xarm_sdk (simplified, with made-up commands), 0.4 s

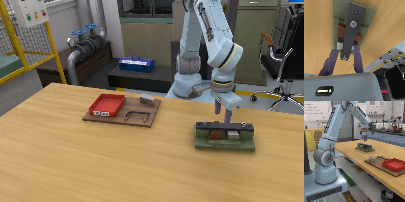R 515 198 110, 0 0 -100, -76 -64 0, 42. Camera 1150 225 549, -78 -32 -53, -34 94 -7
arm.set_servo_cartesian([515.1, 198.4, 110.5, 179.9, 0.2, -49.9])
arm.set_gripper_position(499)

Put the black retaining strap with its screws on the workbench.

arm.set_servo_cartesian([513.9, 201.4, 111.5, 179.9, 0.3, -49.8])
